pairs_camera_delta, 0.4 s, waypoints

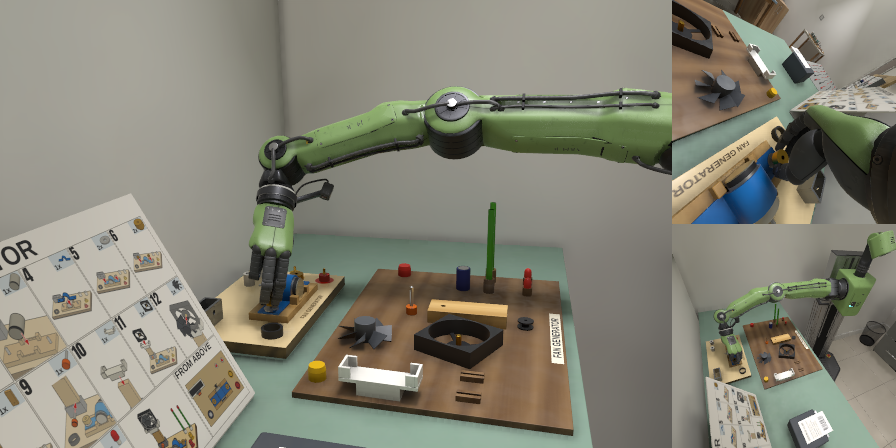R -103 110 982, -18 96 23, 5 24 -97, 16, tips 15 30 124, 24 61 126, 6 61 125, -10 44 55. Base. Camera 428, -3 -96 -27

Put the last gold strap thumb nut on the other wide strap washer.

position x=+1 y=+2 z=+1 rotation rx=+0.0 ry=+0.3 rz=+0.0 grip=+4 thumb thumb_x=+0 thumb_y=-3 thumb_z=+0 index index_x=+0 index_y=+3 index_z=+0 middle middle_x=+0 middle_y=+3 middle_z=+0 ring ring_x=+0 ring_y=+0 ring_z=+0 | base forward=+0 left=+0 turn_left=+0.0
